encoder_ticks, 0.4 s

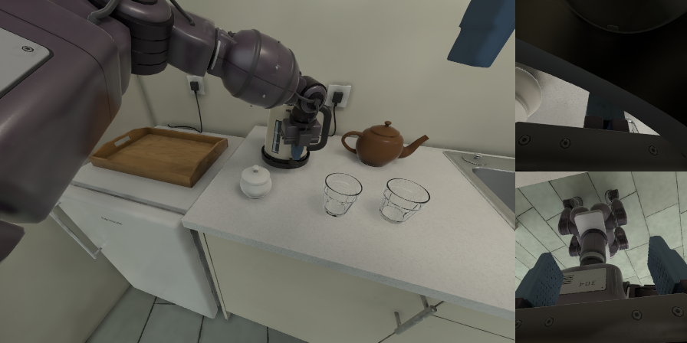R joints 140 74 -75 121 -47 98 -98, 441 -127 375, 0 0 -100, 0 -100 0, 94. L joints 125 40 -111 79 -68 66 -101, 739 59 88, 9 5 -99, 39 -92 -1, 0. Torso joints 173. Camera 243 26 382, 76 24 -60, 29 -96 0
3640,2885,1194,3426,1513,3158,933,94,3465,2507,782,2947,1273,2793,898,0,173

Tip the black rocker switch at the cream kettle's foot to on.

3640,2884,1194,3426,1513,3158,933,94,3437,2482,762,2925,1265,2758,897,0,173
